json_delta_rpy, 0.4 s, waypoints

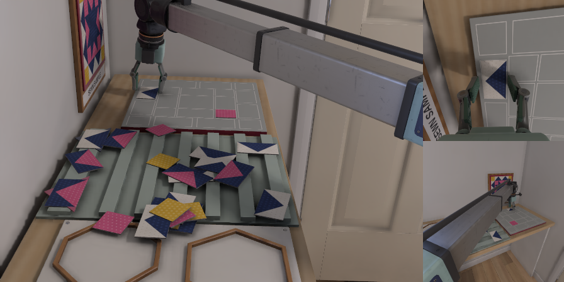R 1105 -166 34, 17 -6 -98, -78 -62 -9, 58. Base. Camera 141 730 510, 57 -70 -44, -76 -65 4

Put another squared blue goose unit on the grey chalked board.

{"arm": {"position": {"x": -123.5, "y": 19.2, "z": 33.9}, "rotation": {"roll": -3.9, "pitch": -1.0, "yaw": -26.6}}}
